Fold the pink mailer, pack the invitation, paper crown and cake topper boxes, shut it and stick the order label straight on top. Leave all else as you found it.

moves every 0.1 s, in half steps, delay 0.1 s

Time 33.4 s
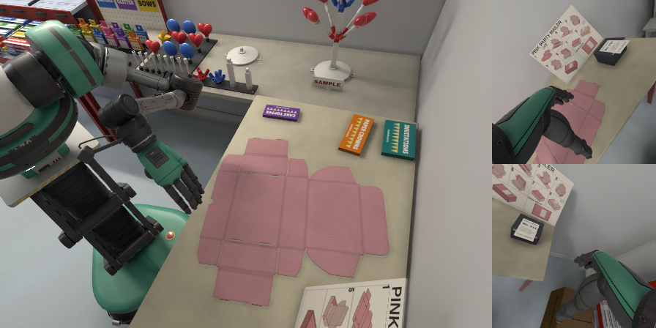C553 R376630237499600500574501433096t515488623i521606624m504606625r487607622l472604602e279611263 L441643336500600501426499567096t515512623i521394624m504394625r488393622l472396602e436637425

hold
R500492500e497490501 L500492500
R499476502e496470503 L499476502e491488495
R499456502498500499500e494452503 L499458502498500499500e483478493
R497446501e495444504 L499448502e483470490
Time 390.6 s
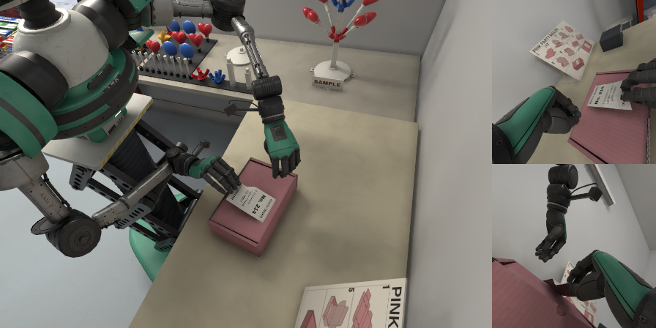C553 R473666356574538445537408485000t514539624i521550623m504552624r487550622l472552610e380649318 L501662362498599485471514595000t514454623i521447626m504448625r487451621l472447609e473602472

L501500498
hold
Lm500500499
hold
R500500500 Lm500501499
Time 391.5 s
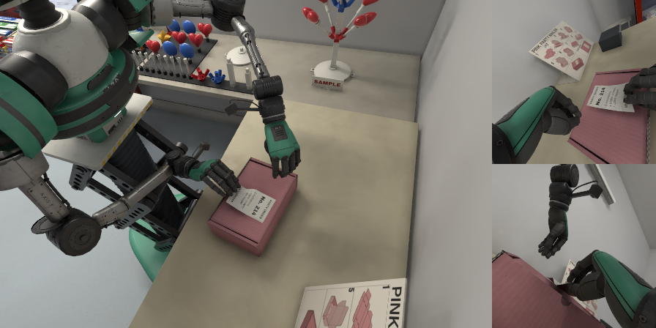C553 R472667356574538445537408485000t514539624i521550623m504552624r487550622l472552610e379649319 L502662361498599485472514595000t514456623i522447626m504449625r487450621l472447609e473602471

hold
L482508474
L465516448
L453522432
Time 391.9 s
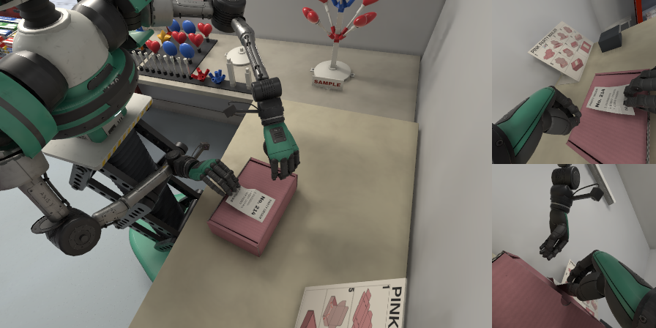C553 R472667357574538445537408486000t514539624i521550623m504552624r487550622l472552610e379649319 L498663357498599485472514595000t514456623i522447626m504449625r487450621l472447609e474603468

L457522434
L462522444t500499499
L471524458
L482526474
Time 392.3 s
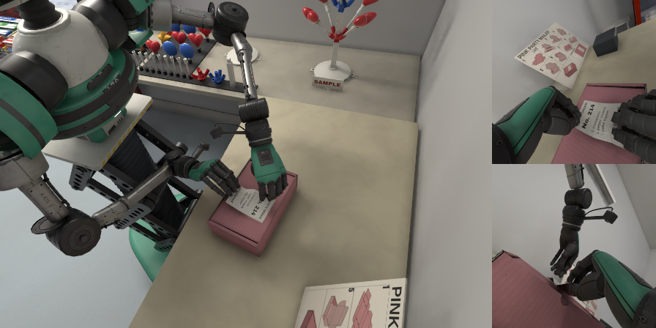C553 R472668356574538445537408485000t514539624i521550623m504552624r487550622l472552610e379649319 L491668345498599485472514595000t514456623i522448626m504449624r487450621l472447609e474608458

L490528485
L497530494e497508489
L498528499
hold
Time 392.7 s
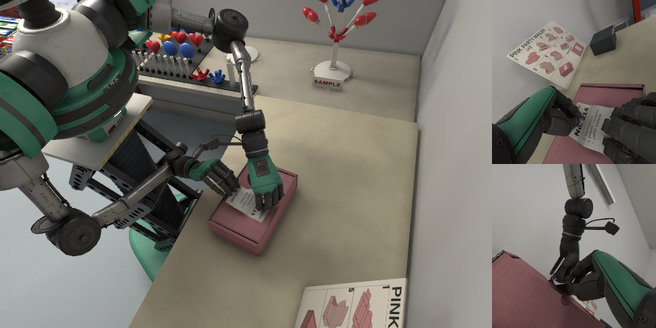C553 R472667356574538445537408486000t514539624i521550623m504552624r487550622l472552610e380649319 L490672343498599485472514595000t514456623i522448626m504449624r487450621l472447609e474610456

L499516502t501492498i499505498m500501500
Lt502486495i499509496m501503499r500501500
Lt502485494i499510496
hold
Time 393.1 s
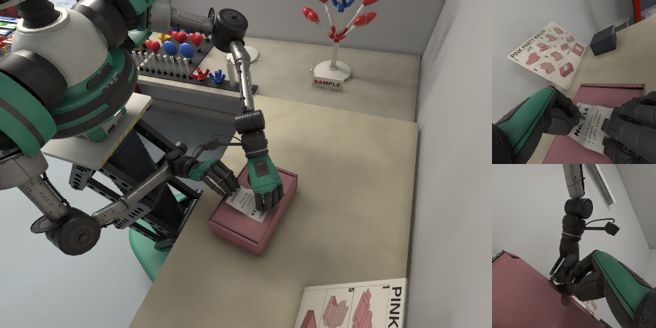C553 R472667356574538445537408486000t514539624i521550623m504552624r487550622l472552610e380649319 L490672343499599484472515595000t515454622i523448626m504450624r487451621l472447609e473610456

Rt501500500i500503500m500504500r501504500l500503500 L499516502t502487495
Rt501500500i499503500m501504500 Lt502487495i497510496
Rt500501500i499503500l500503500
Rt500501500i499503500m500504500r501504500l500503500 Lt502487495
